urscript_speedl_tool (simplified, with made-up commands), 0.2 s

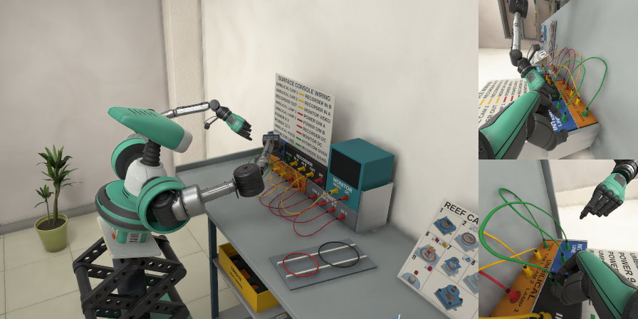R 202 816 1724, 63 71 30, -43 1 90, 0, tips 13 36 124, 16 57 126, 6 45 64, -10 43 57, -22 41 52. L 44 774 1873, 68 68 26, -36 0 93, 13, tips 15 -27 124, 15 -67 126, 6 -44 74, -10 -41 66, -21 -39 60. Base. Camera 948, 0 43 90, 100 0 0

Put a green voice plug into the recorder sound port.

right: speedl(in_tool([-0.008, 0.000, 0.009, 0.00, 0.00, 0.00]), a=5)
right: rq_move(255)
right: set_thumb([0.003, 0.020, -0.010])
right: set_index([0.005, -0.018, -0.010])
right: set_middle([0.000, 0.000, 0.000])
right: set_ring([0.000, 0.000, 0.000])
right: set_little([0.000, 0.000, 0.000])
left: speedl(in_tool([0.000, 0.000, 0.000, 0.00, 0.00, 0.00]), a=5)
left: rq_move(221)
left: set_thumb([0.000, 0.000, 0.000])
left: set_index([0.000, 0.000, 0.000])
left: set_middle([0.000, 0.000, 0.000])
left: set_ring([0.000, 0.000, 0.000])
left: set_little([0.000, 0.000, 0.000])
set_base([0.000, 0.000, 0.00])
